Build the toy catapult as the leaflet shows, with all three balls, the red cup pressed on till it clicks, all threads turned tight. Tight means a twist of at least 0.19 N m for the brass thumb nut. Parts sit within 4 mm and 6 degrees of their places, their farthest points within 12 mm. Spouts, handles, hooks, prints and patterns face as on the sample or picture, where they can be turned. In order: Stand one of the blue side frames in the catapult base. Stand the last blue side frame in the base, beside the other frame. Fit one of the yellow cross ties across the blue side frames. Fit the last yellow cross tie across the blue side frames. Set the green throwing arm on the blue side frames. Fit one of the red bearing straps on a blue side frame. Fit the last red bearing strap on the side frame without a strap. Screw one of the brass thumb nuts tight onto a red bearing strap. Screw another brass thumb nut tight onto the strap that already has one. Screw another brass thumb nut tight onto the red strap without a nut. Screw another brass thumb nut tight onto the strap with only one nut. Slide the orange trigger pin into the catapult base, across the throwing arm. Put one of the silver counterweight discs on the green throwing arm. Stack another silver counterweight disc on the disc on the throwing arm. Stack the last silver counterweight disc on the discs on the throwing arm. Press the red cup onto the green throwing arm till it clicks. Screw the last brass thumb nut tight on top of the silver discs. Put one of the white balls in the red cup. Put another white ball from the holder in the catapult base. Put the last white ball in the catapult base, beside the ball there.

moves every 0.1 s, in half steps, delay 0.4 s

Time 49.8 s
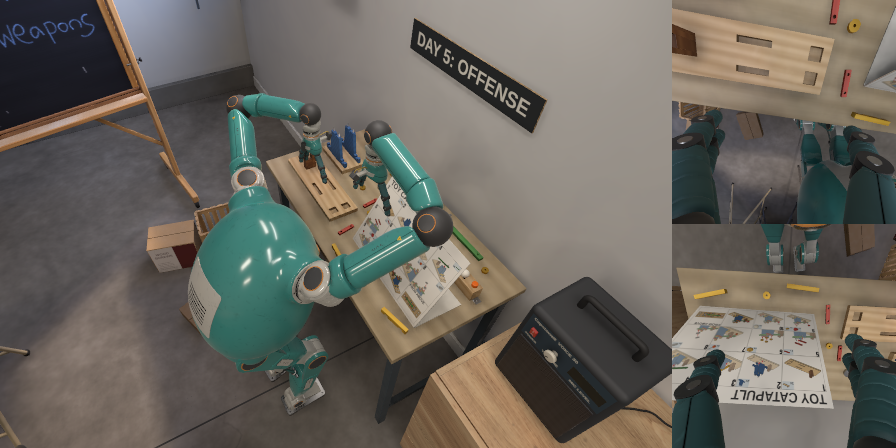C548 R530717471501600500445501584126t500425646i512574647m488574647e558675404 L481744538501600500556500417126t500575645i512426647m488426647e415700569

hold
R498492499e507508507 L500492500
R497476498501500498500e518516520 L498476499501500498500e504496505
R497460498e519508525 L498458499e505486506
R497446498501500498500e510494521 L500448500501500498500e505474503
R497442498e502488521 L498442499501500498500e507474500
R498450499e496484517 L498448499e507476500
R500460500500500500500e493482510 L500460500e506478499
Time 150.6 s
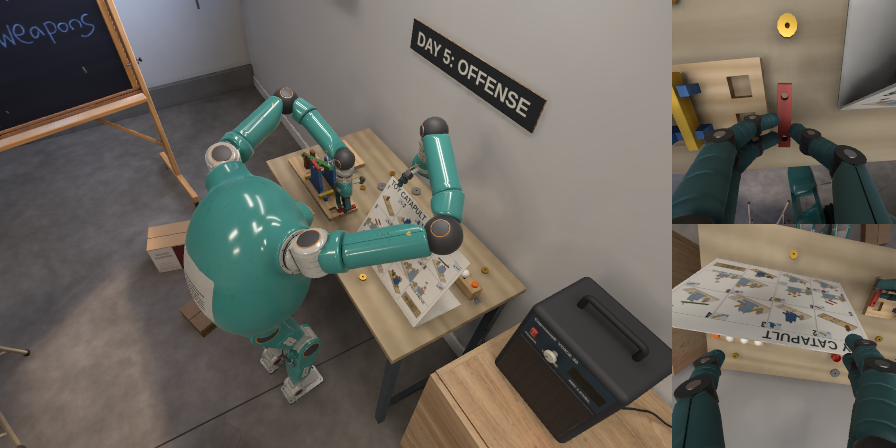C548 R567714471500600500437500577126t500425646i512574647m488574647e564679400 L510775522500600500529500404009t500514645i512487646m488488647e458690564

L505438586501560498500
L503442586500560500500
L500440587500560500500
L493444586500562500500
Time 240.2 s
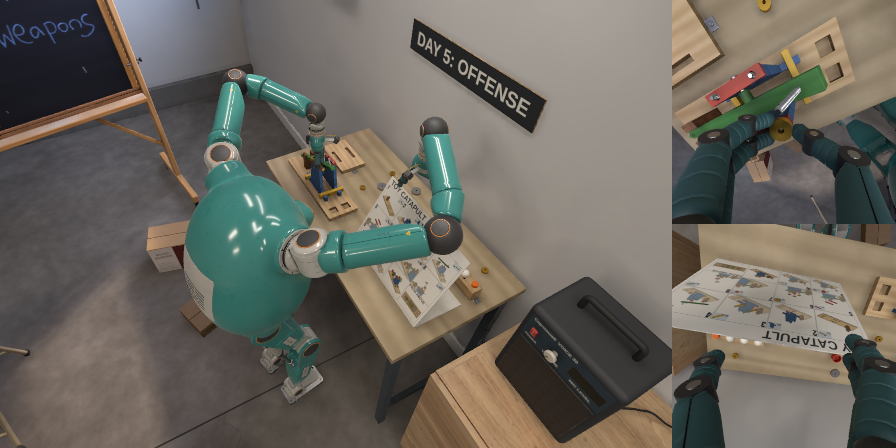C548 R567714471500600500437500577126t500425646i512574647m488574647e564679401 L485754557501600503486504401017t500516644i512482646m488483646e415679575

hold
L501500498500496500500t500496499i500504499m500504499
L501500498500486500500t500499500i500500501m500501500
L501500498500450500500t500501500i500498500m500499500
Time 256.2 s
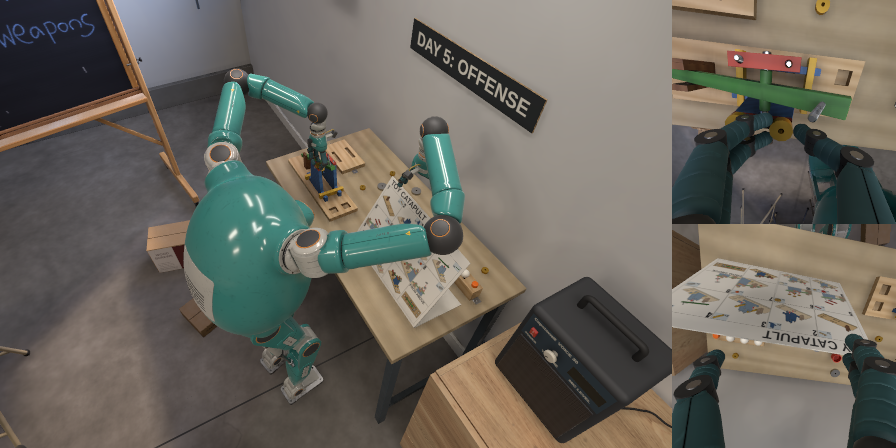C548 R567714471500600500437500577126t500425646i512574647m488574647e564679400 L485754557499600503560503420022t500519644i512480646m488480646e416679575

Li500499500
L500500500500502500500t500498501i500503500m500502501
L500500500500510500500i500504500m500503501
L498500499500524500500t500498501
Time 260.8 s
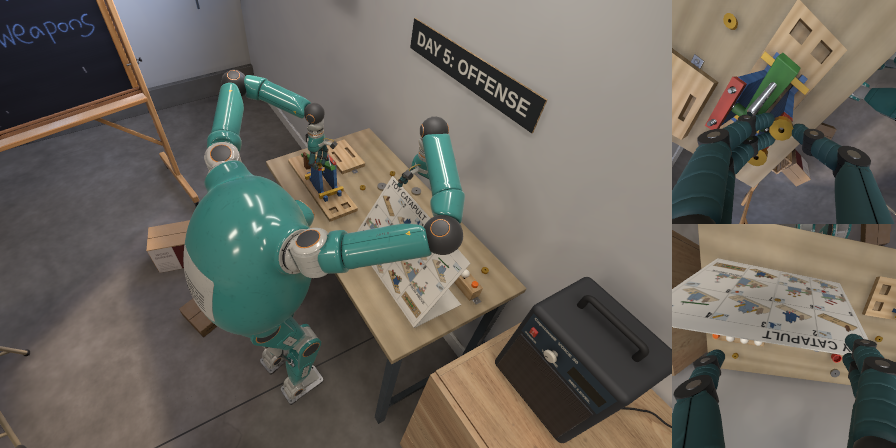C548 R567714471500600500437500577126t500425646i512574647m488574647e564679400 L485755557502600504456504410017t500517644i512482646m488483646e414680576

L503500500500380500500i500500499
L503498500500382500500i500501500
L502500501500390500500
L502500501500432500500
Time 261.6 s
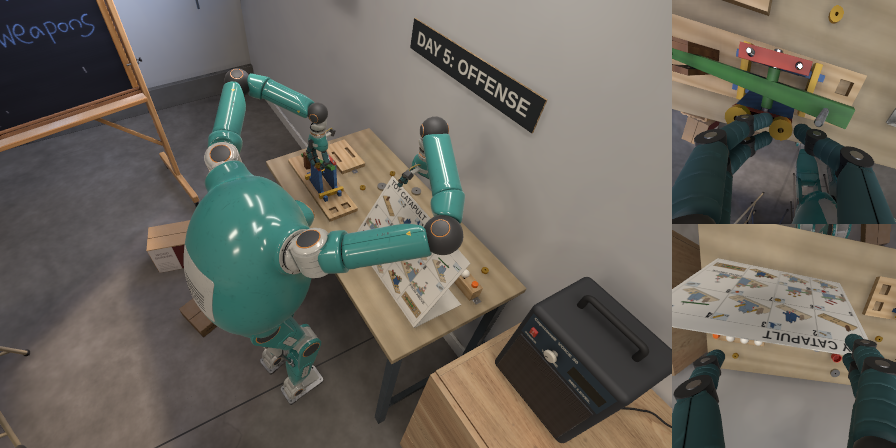C548 R567714471500600500437500577126t500425646i512574647m488574647e564679400 L485754557498600503572503431022t500519645i512480646m488480646e417679575

L500500500500510500500t500499500i500502500m500501500e498496499
L498500499500524500500t500496499i500504499m500503499e498496499
L498502499500560500500t500494498i500505498m500504499
L498504499500596500500
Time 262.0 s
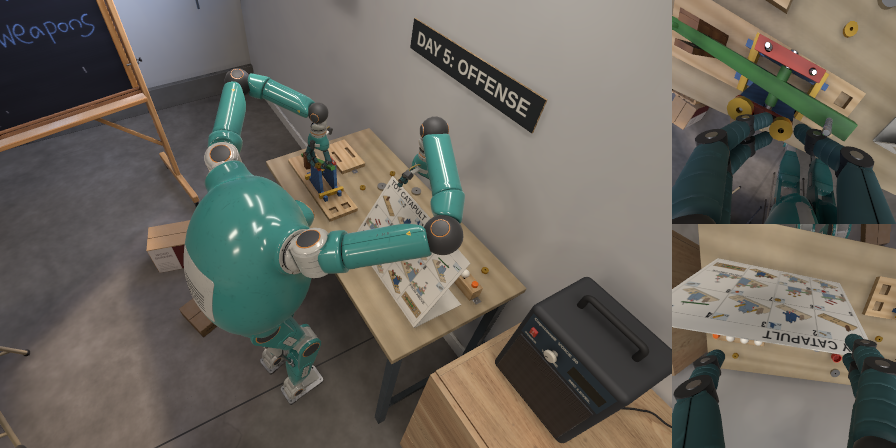C548 R567714471500600500437500577126t500425646i512574647m488574647e564679400 L485754557498600503580503440022t500519645i512480646m488480646e417679575

L498500499500612500500t500494498i500507498m500505499e490504502
L497500500500616500500
L497500500500616500500m500504499
L497500500500610500500e492504501
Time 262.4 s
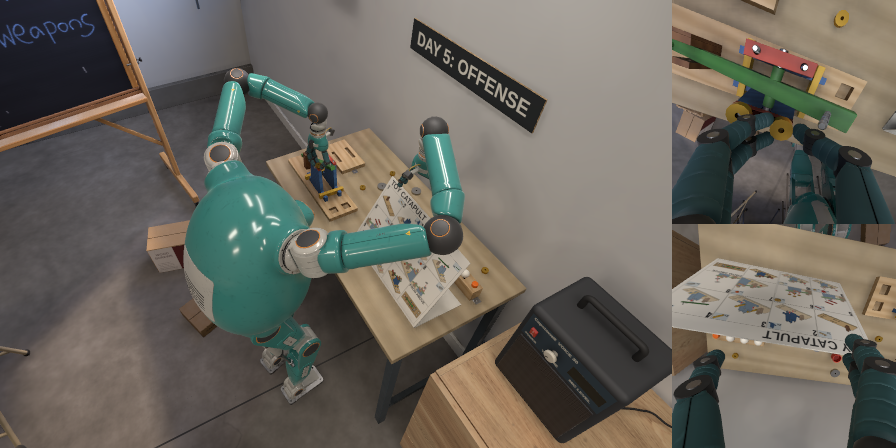C548 R567714471500600500437500577126t500425646i512574647m488574647e564679400 L485755557499600503564503423018t500517645i512481646m488482646e417679575

L498500499500570500500
L500500497500526500500
hold
Lt500493498i500508498m500505499
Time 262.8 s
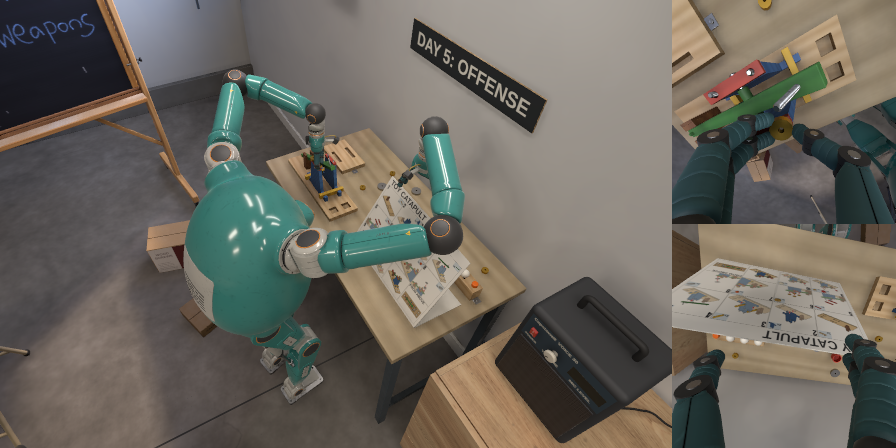C548 R567714471500600500437500577126t500425646i512574647m488574647e564679400 L485755557501600504485504401017t500517645i512481646m488483646e414680576

Lt500494498i500506498m500504499
L500500500499494502500t500498500i500502500m500501500
L500500500500484500500t500501500i500499500m500499500
L503500500500446500500t500502500i500498500m500498500
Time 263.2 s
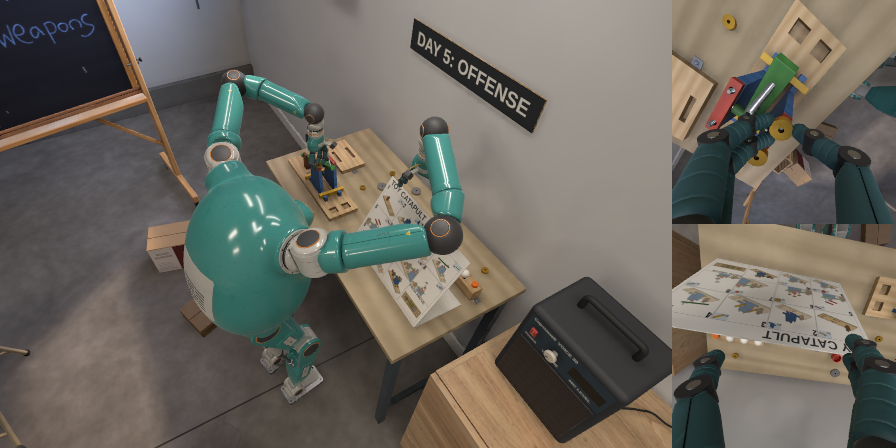C548 R567714471500600500437500577126t500425646i512574647m488574647e564679400 L484755557502600504455504411017t500517645i512482646m488483646e414680576

L504500498500404500500
L503500500500384500500e511488496
L503500500500382500500
L504500501500380500500
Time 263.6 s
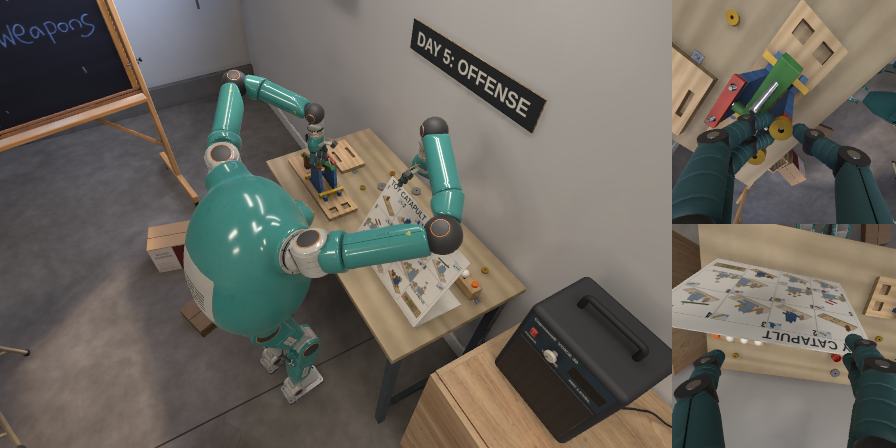C548 R567714471500600500437500577126t500425646i512574647m488574647e564679400 L484755557502600504464504407020t500518645i512480647m488481646e414680576

L502500501500388500500t500501500
L502500501500430500500
L500500500
L500500500501496498500t500501500
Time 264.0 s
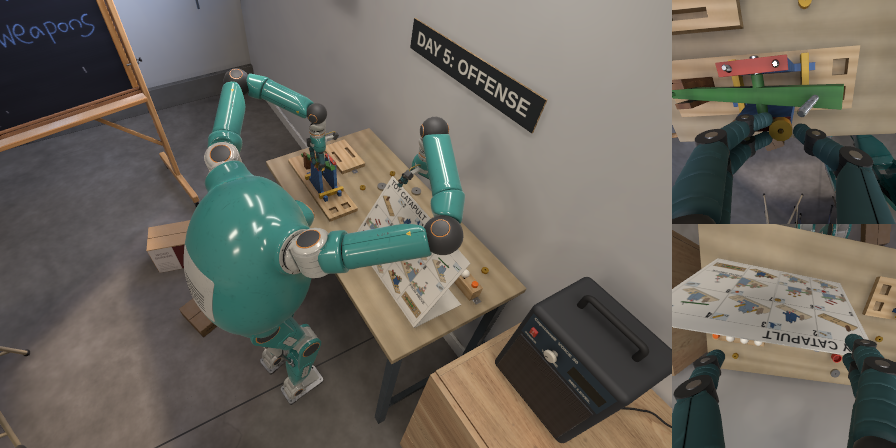C548 R567714471500600500437500577126t500425646i512574647m488574647e564679401 L485755557499600503546503411022t500519645i512479646m488480646e416679575

hold
hold
L500500500500510500500t500497500i500504500m500503500
L500500500500524500500t500499500i500502500m500501500
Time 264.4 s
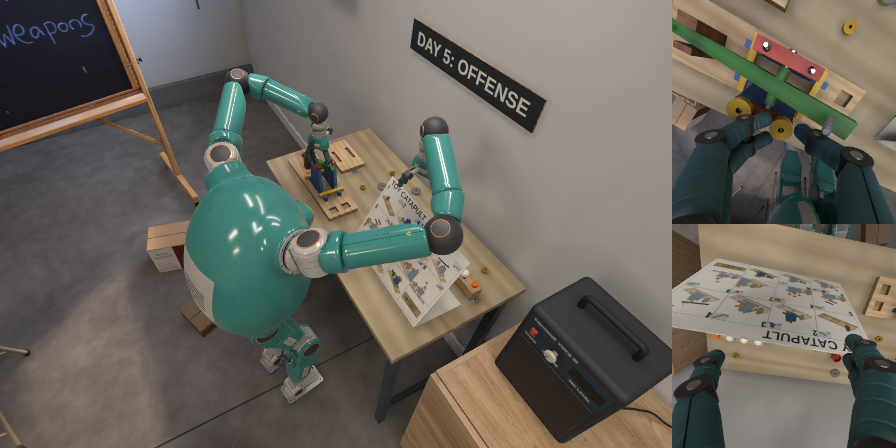C548 R567714471500600500437500577126t500425646i512574647m488574647e564679400 L485755557498600502579503438023t500520645i512479647m488480646e417679575

L498500499499560502500t500495499i500504499m500503499e498496499
L498502499499596502500t500492497i500507497m500505498
L498502499500612500500t500496498i500504498m500502499
L496502499500614500500i500506498m500502499
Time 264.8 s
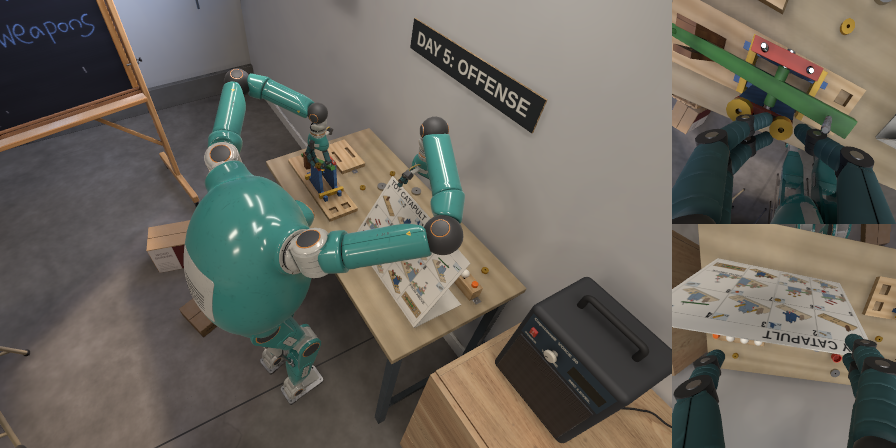C548 R567714471500600500437500577126t500425646i512574647m488574647e564679400 L485755557499600503576503435021t500519645i512480647m488481646e417679575

L497500500500614500500t500496499i500507498m500503499e487504502
L498500499500608500500t500497499
L500500497500568500500t500496499m500503500
L500500500500526500500t500495498i500508498m500504499
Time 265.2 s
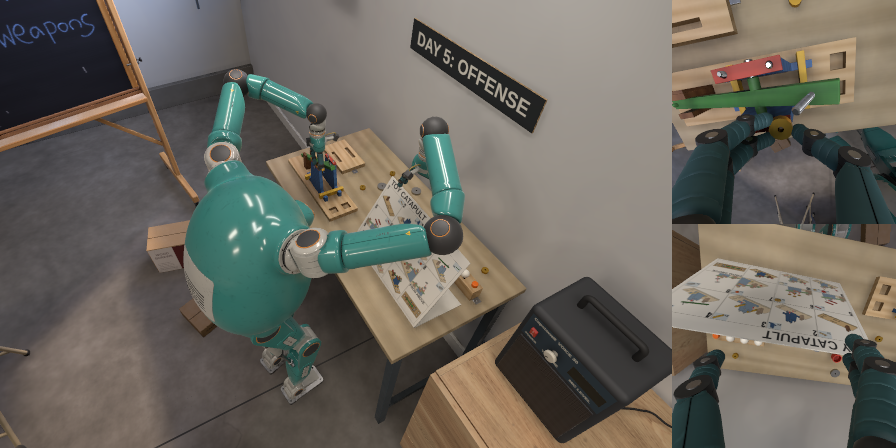C548 R567714471500600500437500577126t500425646i512574647m488574647e564679400 L485755557500600504516504401018t500516644i512480646m488483645e416679575

Lt500493498m500505499
Lt500492497i500509497m500506498
Lt500496498i500506498m500503499
L501500498500496500500t500499500i500502500m500501500
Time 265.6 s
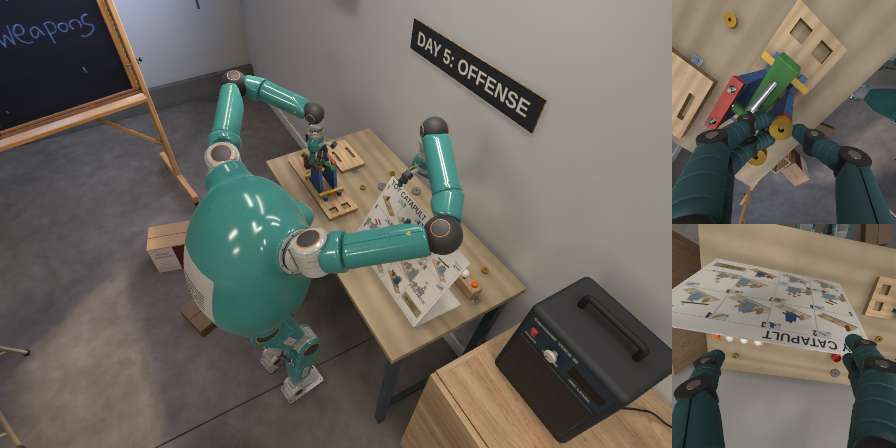C548 R567714471500600500437500577126t500425646i512574647m488574647e564679400 L484755557502600504456504410017t500517644i512481646m488483645e414681576

L501500498500484500500t500501500i500499500m500499500
L501500498500444500500t500501500i500498500m500498500
L504500498500404500500e511488496
L503500500500384500500
L503500500500382500500i500501500
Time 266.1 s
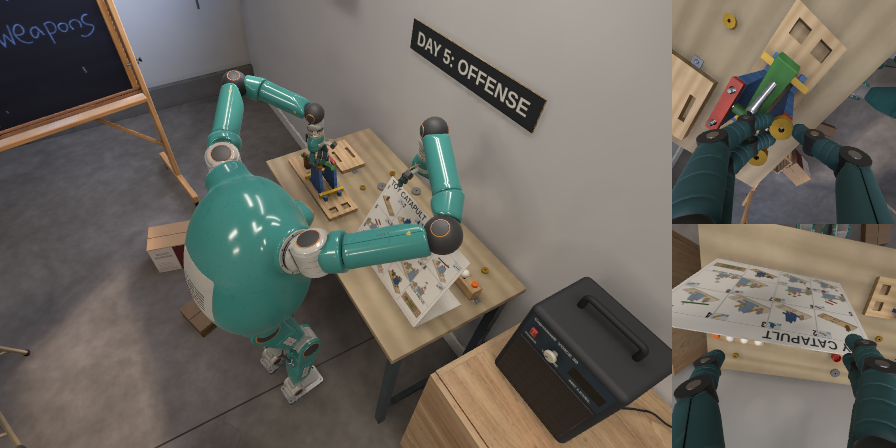C548 R567714471500600500437500577126t500425646i512574647m488574647e564679400 L485755557502600504456504410017t500517644i512481646m488484645e414681576

L502500501500380500500i500501500m500502499
L502500501500390500500m500502499e505490497
L502500501500430500500m500503499
L502500501500474500500m500501500
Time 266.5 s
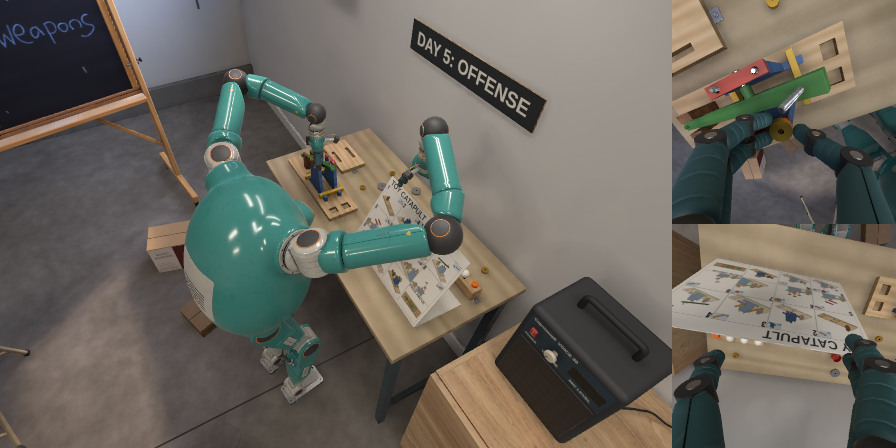C548 R567714471500600500437500577126t500425646i512574647m488574647e564679400 L485754557500600504515504401021t500518644i512479646m488480646e415679575

hold
hold
L500500500500510500500t500503501i500503500m500497501
L500500500500524500500t500500501i500502500m500499501
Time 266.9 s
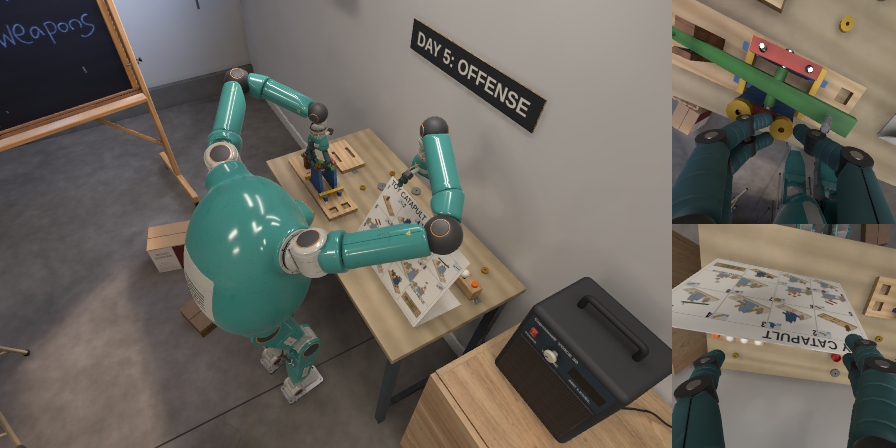C548 R567714471500600500437500577126t500425646i512574647m488574647e564678400 L485754557498600503578503437021t500518644i512480646m488481645e417678575

L498500499500556500500t500495499i500505499m500503500
L498502499500590500500t500490497i500507497m500507498
L498502499500606500500t500495498i500505498m500503499e493504502
L498500499500610500500i500505499m500502500
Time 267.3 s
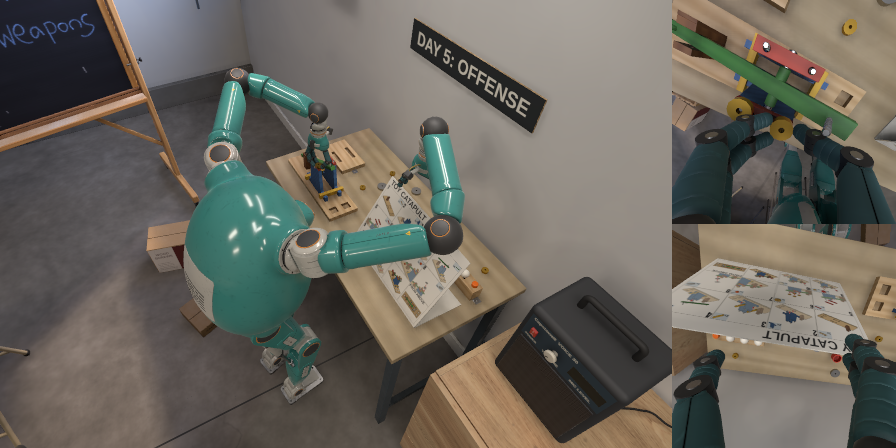C548 R567714471500600500437500577126t500425646i512574647m488574647e564679400 L485755557498600502577503437021t500519644i512480646m488481645e417678575

L497500500500610500500t500496499i500506499m500503500
L497500500500602500500t500495499i500507498m500505499e489502501
L498500499500564500500
L501500498500524500500i500507498
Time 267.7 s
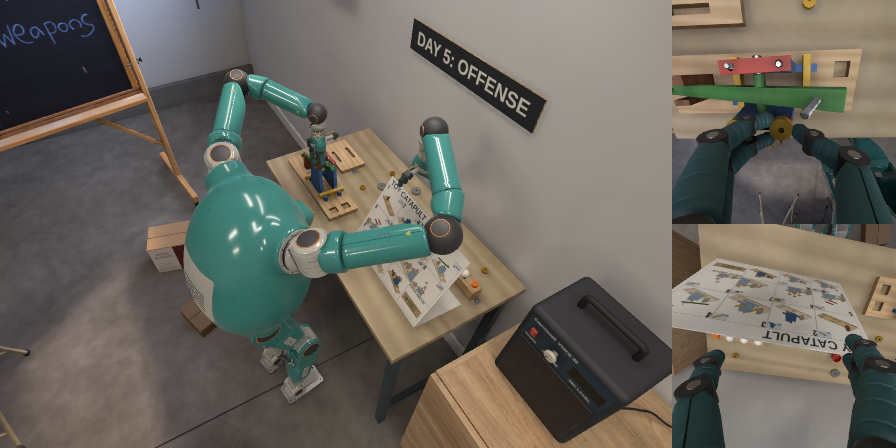C548 R567714471500600500437500577126t500425646i512574647m488574647e564679400 L485755557499600503530503405017t500516644i512481646m488483645e416679575

Lt500494498i500508498
Lt500492497m500506498
Lt500494498i500507498m500505499
L501500498500496500500t500498499i500502499m500501499
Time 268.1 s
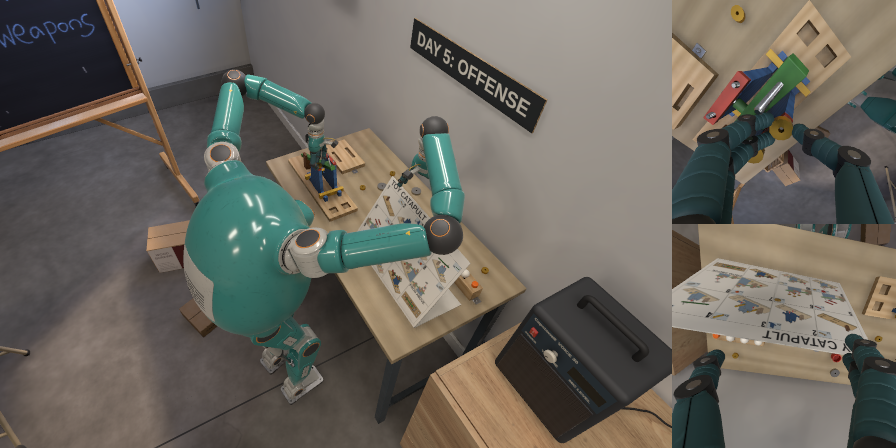C548 R567714471500600500437500577126t500425646i512574647m488574647e564678400 L485755557502600504463504407017t500517645i512481646m488483646e414680576

L501500498500488500500t500501500i500499500m500499500
L501500498500458500500t500502500i500498500m500498500
L501500498500428500500t500502500i500498500m500498500
L503500500500414500500
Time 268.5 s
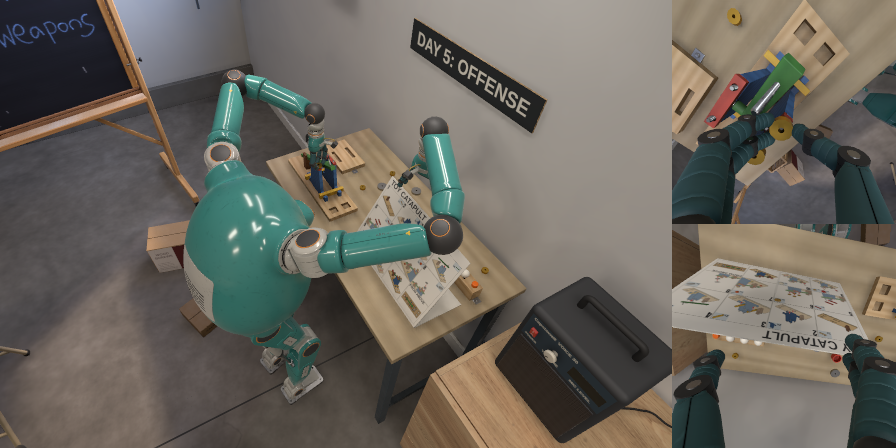C548 R567714471500600500437500577126t500425646i512574647m488574647e564678400 L485755557502600504462504408017t500517645i512482646m488483646e414680576

L502498501500410500500e508490497
L502498501500408500500i500501500
L502500501500414500500i500501500
L502500501500448500500
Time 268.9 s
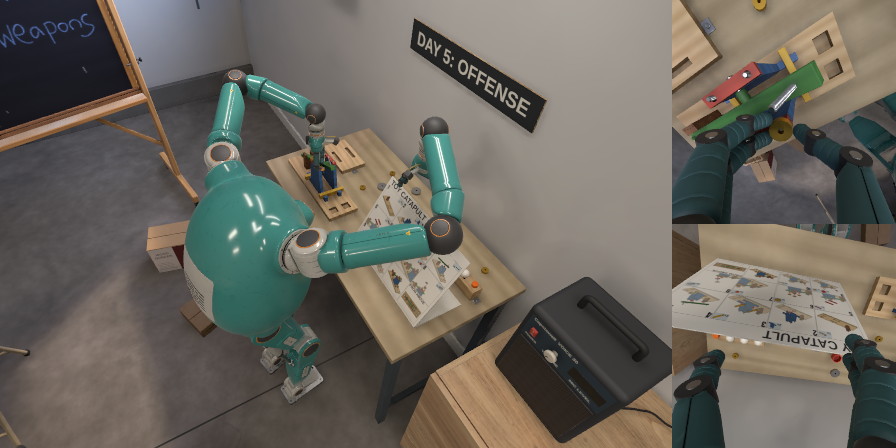C548 R567714471500600500437500577126t500425646i512574647m488574647e564678400 L485755557500600504499504400022t500519645i512479646m488480646e415680576

L500500500500480500500t500501500
L500500500t500502500
Li500499500
Lt500497501i500504500m500503501
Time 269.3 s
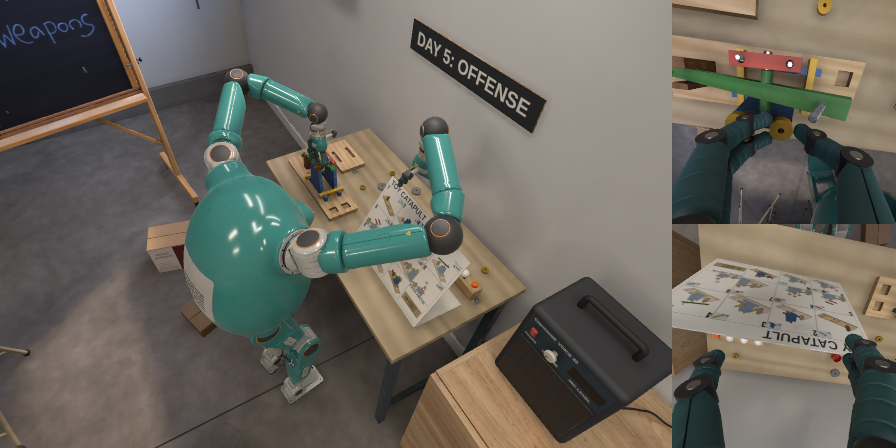C548 R567714471500600500437500577126t500425646i512574647m488574647e564678400 L485755557498600503558503419022t500519645i512480646m488480646e417679575

Lt500497501m500504501
Lt500496500i500505500
Lt500499500i500501500m500501500
Lt500487495i500510497m500510496
Lt500474487i500520491m500520491
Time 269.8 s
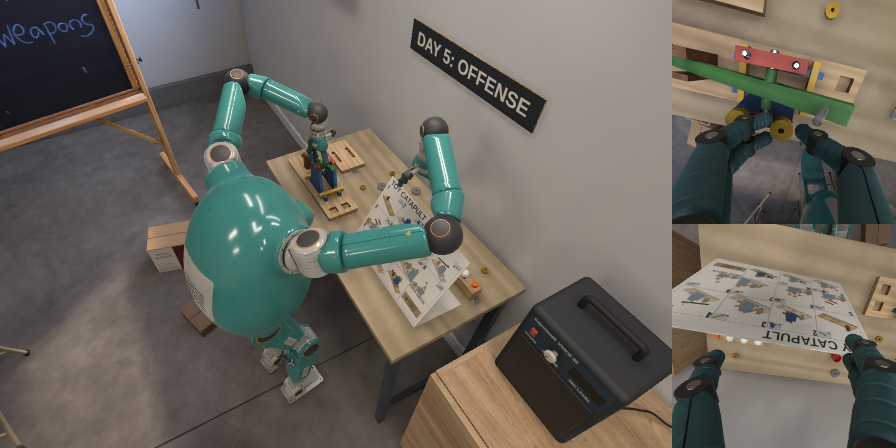C548 R567714471500600500437500577126t500425646i512574647m488574647e564678400 L485754557498600503561503421023t500520645i512480646m488480646e417679575

Lt500467479i500528486m500528486
Lt500468480m500527487
Lt500468481m500527487
hold
L502500501500502500500i500528487
L500500500500514500500
L500500500498526499500
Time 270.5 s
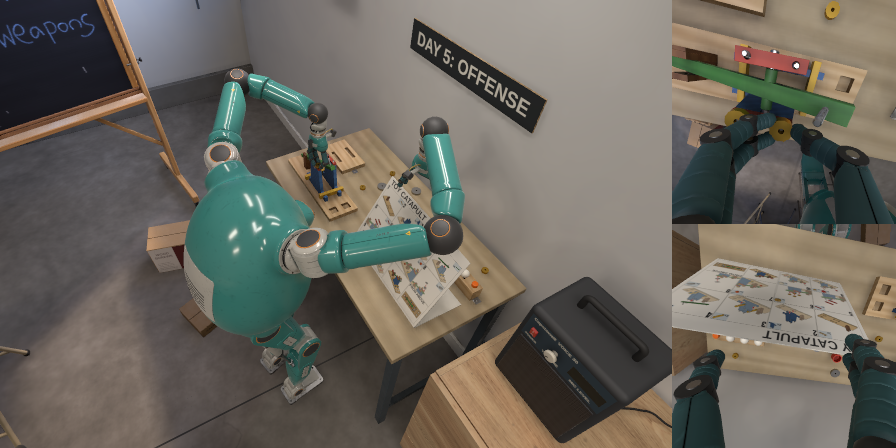C548 R567714471500600500437500577126t500425646i512574647m488574647e564678400 L485755557498600503561503421014t500515644i512483646m488483646e417679575

L498500499498530499500
L498500499500532500500
L500500500500532500500
L500500500500530500500
L500500500500520500500
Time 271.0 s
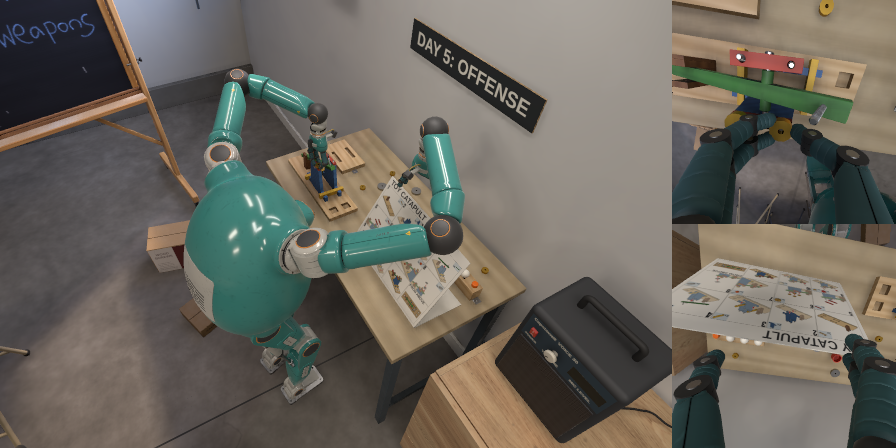C548 R567714471500600500437500577126t500425646i512574647m488574647e564678400 L485755557499600503553503415014t500515644i512484646m488483646e416679575

Le498494499
hold
hold
L498500499500510500500
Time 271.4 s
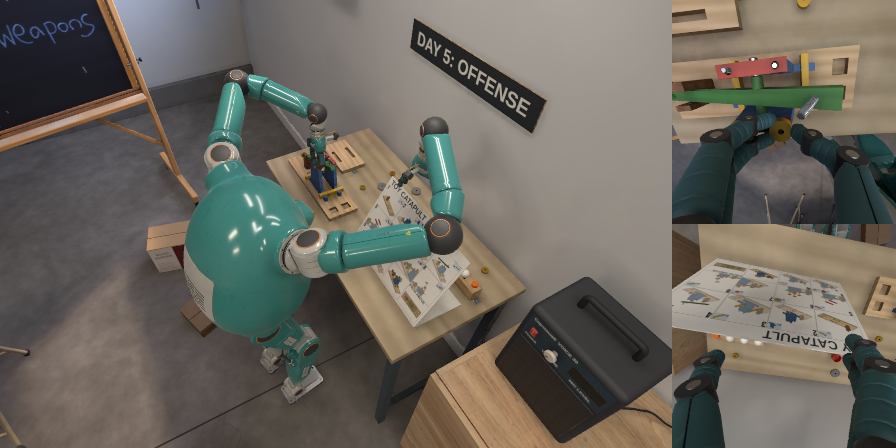C548 R567714471500600500437500577126t500425646i512574647m488574647e564678400 L485755557499600503532503405014t500515644i512484646m488483646e416680576

L498500499500518500500
L500500500500522500500
L500500500498524499500
L500500500498524499500
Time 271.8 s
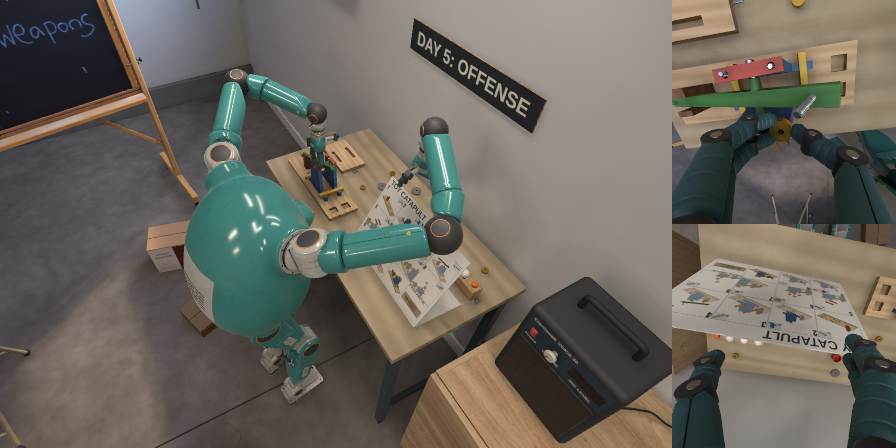C548 R567714471500600500437500577126t500425646i512574647m488574647e564679400 L485755557500600504529504404014t500515644i512484646m488483646e416679575

L498500499500520500500
L498500499500514500500
hold
hold
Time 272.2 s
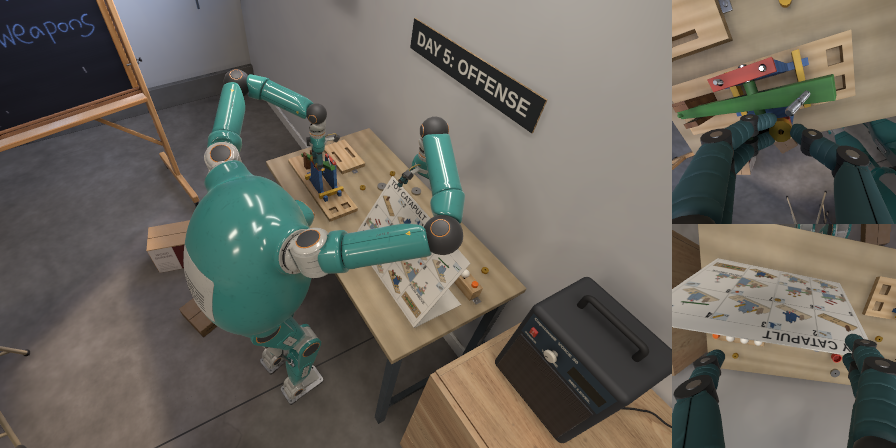C548 R567714471500600500437500577126t500425646i512574647m488574647e564678400 L485755557500600504514504401014t500515644i512484646m488483646e416680575

L500500500500506500500
L500500500500510500500
L500500500500512500500
L500500500500514500500
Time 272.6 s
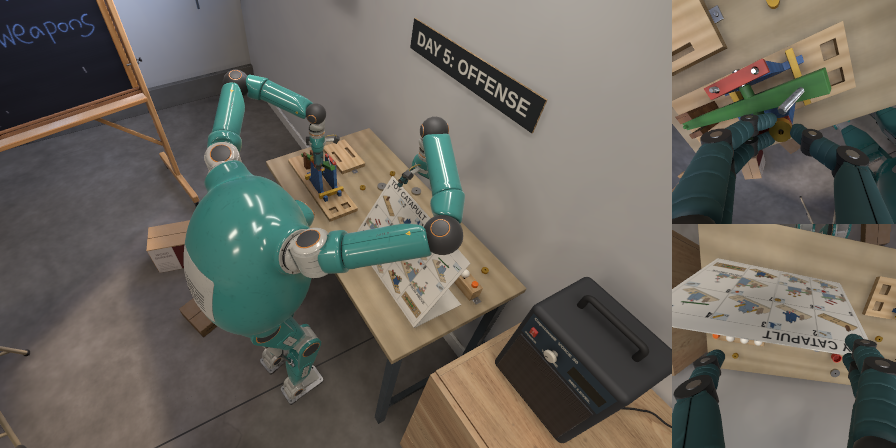C548 R567714471500600500437500577126t500425646i512574647m488574647e564678400 L485755557501600504505504400014t500515644i512484646m488483646e415680576

L500500500500514500500
L500500500500512500500
L500500500500508500500
hold
